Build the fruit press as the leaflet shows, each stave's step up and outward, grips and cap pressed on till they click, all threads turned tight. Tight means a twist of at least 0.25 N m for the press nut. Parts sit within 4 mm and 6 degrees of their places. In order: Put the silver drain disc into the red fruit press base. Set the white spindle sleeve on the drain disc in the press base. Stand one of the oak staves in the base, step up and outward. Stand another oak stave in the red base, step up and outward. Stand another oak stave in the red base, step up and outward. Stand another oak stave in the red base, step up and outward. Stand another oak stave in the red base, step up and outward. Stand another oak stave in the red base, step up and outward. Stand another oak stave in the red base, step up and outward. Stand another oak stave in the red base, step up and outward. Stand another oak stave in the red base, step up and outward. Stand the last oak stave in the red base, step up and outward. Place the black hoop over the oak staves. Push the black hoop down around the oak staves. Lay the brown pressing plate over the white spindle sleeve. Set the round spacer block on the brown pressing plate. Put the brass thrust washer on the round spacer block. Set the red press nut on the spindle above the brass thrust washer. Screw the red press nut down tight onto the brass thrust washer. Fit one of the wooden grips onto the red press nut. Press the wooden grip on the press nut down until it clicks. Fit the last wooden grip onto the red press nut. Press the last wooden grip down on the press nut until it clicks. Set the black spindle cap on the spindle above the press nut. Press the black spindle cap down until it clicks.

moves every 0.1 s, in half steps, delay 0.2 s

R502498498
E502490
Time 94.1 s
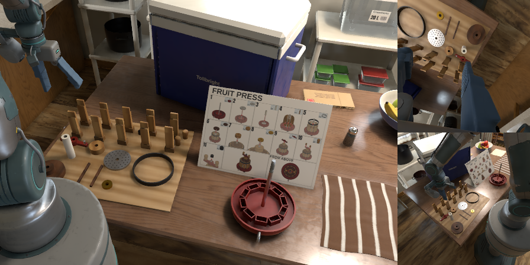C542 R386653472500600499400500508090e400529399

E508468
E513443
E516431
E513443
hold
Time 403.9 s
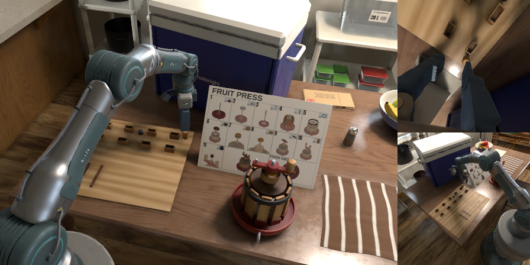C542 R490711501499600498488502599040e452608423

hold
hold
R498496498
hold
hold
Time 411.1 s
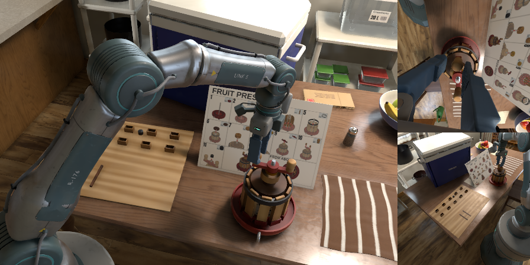C542 R545669423500600500551500586036e468576375

R486506481
R493518488
R498526497
R498528497
R498528497
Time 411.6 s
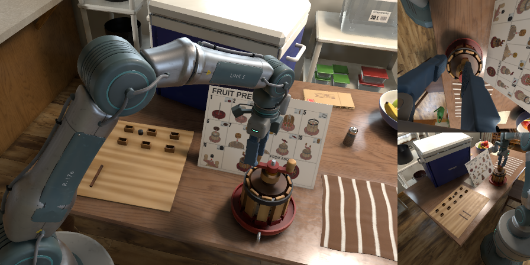C542 R543668419499600500551500586036e465574373

hold
hold
R498506497
R496486498497500502496
R489466504498500501500
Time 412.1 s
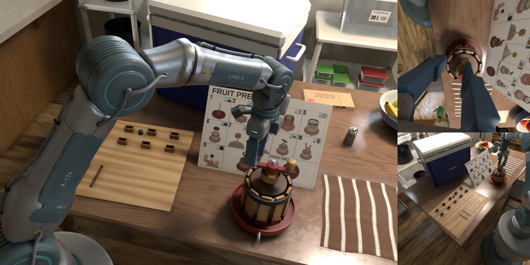C542 R543668419500600501551499586036e466574373

R478454513500496500500
R459470532502492499500
R442496551502490499500
R426518568503486501500
R417528577504484500500
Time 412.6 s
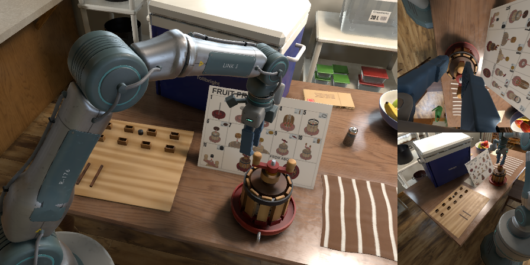C542 R537662424500600500548500588032e462572373

R413538580504484500500
R411542579504484500500
R412546580504482500500
R413546578504482500500
R413548578504484501500
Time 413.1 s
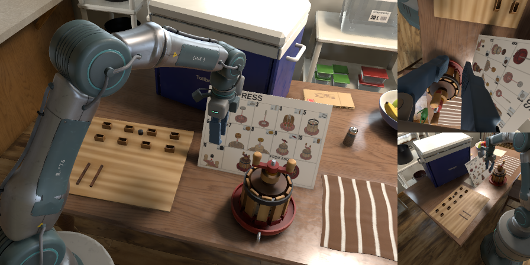C542 R516672444500600503535497594032e454570380

R414548578506484500500
R412550578506484500500
R413550578506484500500
R415550579504484499500
R415552578504482499500
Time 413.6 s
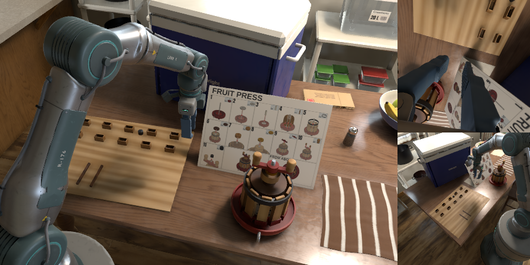C542 R493685465499600506520494598032e448573391

R416552577506482499500
R415552576506484499500
R415552577506484499500
R415554576506484500500
R417554575506484500500
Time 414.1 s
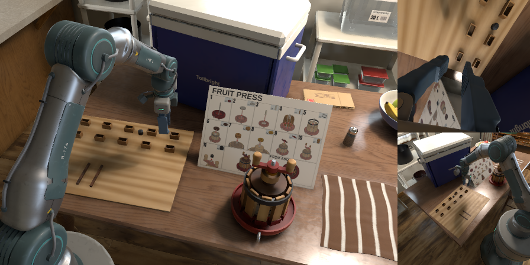C542 R471700486499600509505491599032e442581405

R417554575504484500500
R425548569504486500500
R435542559504488498500
R453528543504490498500
R469518527504494500500
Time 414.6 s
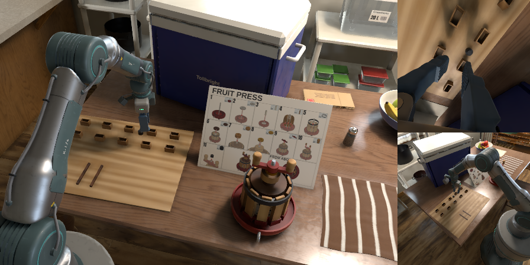C542 R450714505499599511491489599032e434594420

R487508513
hold
hold
hold
hold
hold
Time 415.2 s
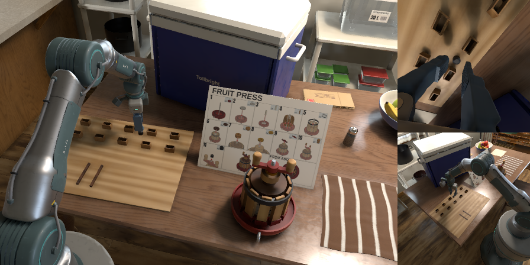C542 R445718510498599513488487598032e430599425

R500496498
hold
hold
R500498498
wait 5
R498516498500498500500
R498534498
R500544496
R501540496500500500497
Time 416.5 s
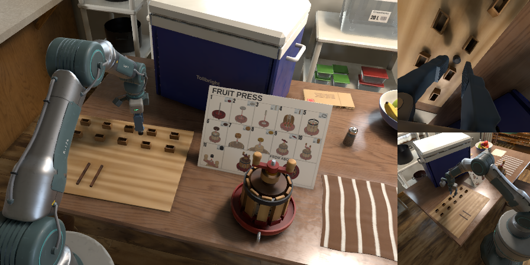C542 R445719510498599513487487598032e431600425

R499532496
R499520496
hold
R501500496
hold
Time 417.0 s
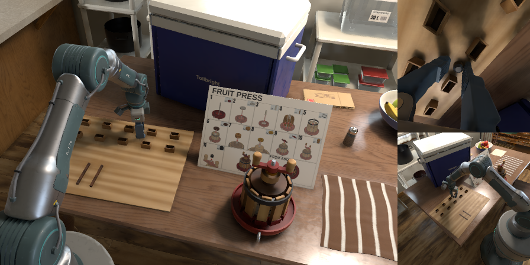C542 R445729510498599513487487598029e431605429

R500498498500500500471
R498498498
hold
hold
hold
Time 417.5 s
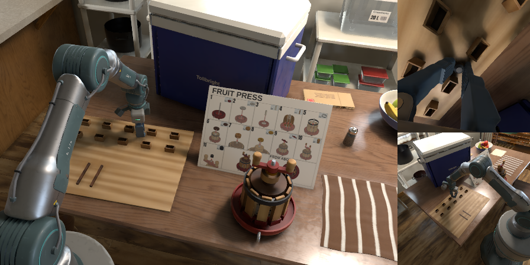C542 R445730510498599513487487598019e432605429

hold
R501474496
R505448491
R522424473500504500500
R539416451500508500500
R556414434500510500500
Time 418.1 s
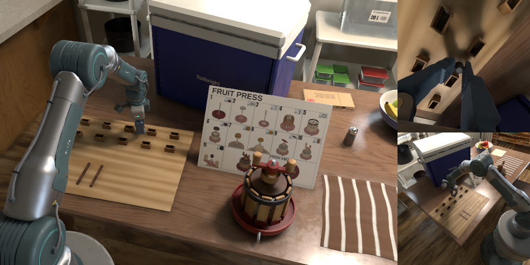C542 R446723509498599513487487598019e431602427

R566418424498510500500
R571426418498512500500
R574430417498512500500
R577432417498512500500
R582436416498512500500
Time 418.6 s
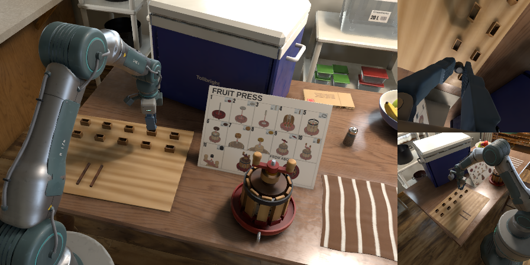C542 R462702490499599514497486599019e436584410

R584438416498514500500
R586440418498514498500
R586444420498512498500
R588446419498512498500
R591448419498514500500
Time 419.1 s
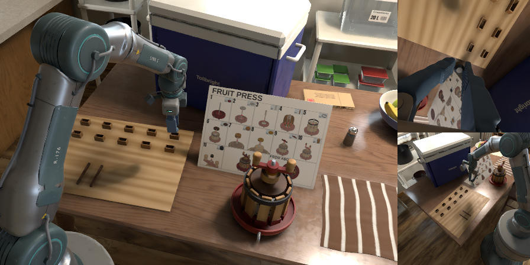C542 R484686469501599513508487599019e442572393

R593448421498514500500
R596452424500514498500
R599454424500514498500
R600456426500514498500
R600458426500514498500
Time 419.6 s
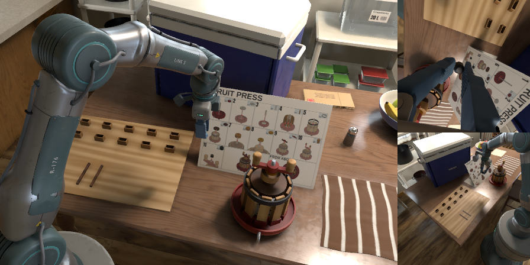C542 R509674449502599513520487597019e448568380

R602462429498514499500
R605468430498514501500
R607474432500514500500
R605484434499514498500
R592496443499512498500
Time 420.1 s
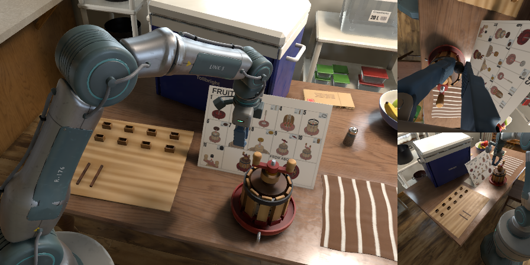C542 R536665431503599513532487594019e458569373

R573510457499510498500
R549522471501506497500
R525526483
R508516492
R499504498
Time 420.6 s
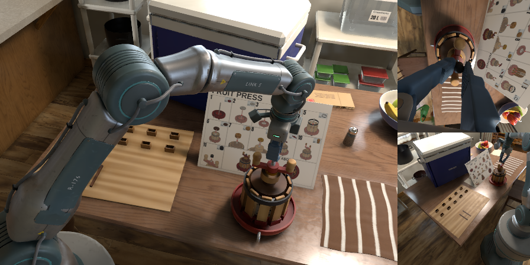C542 R556667420504599513540487591019e471577370

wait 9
R497496497
hold
hold
hold
R497506499
R495514498
R495516498
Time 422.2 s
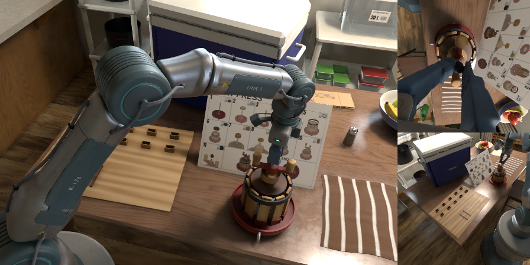C542 R557668419505599513540486591019e472577370

R497512497
hold
R499500498
hold
hold
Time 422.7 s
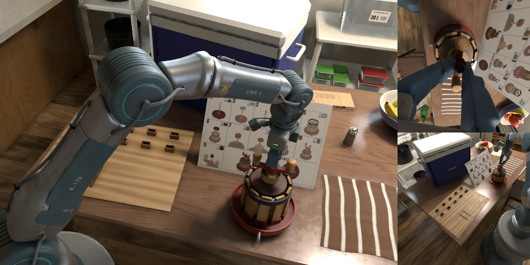C542 R556672419505599513540487591019e472578371

R497500499
R497502499500502500513
hold
hold
hold
hold
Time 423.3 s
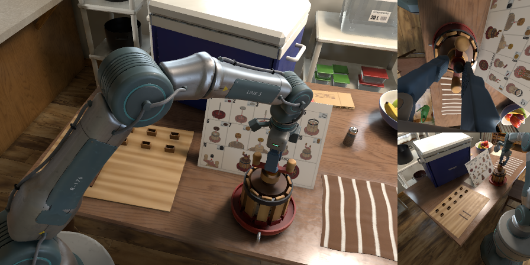C542 R556673419505599513541487590032e472578371

R497488499495500502500
R497480499486500504500
R497476497483500506500
R496478491482500508500
R491482480487500506500
R488492474
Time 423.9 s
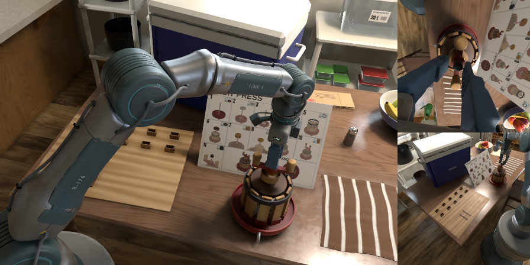C542 R556671419503600506541493591032e474580373

R488502479
R493518490
R497524499
R497532499
R497534499
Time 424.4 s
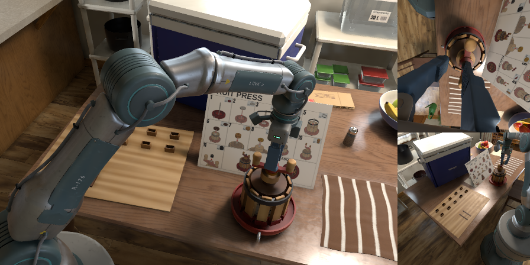C542 R555669415500600499541501591032e473580373

hold
hold
R497514499
R497492499499500503528
R499466503
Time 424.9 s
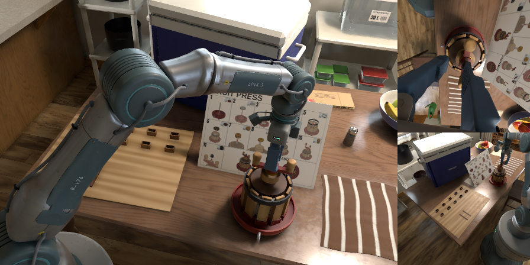C542 R555669415500600500541500591032e474580373

R503442512
R510436531
R519446551
R525458559
R526464556
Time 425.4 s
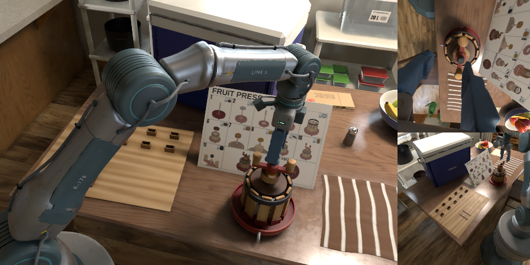C542 R557659420500600500541501591060e474580374

R518470545
R511480530
R504488514
hold
hold
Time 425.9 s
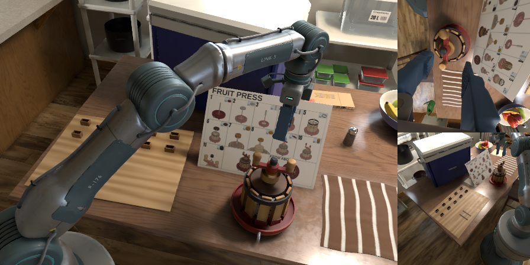C542 R562652432499600499541501591060e481592383

hold
R497498499
hold
hold
hold
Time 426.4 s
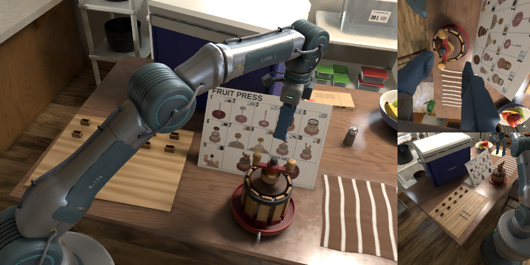C542 R562652433499600499541501591060e482593383

hold
hold
hold
hold
hold
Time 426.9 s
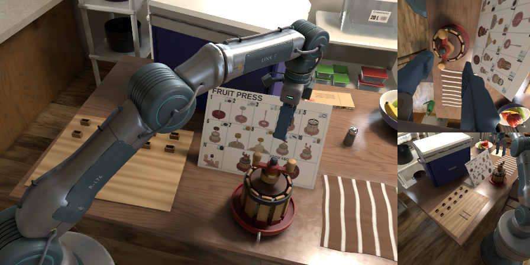C542 R562652433499600499541501591060e482593383

done
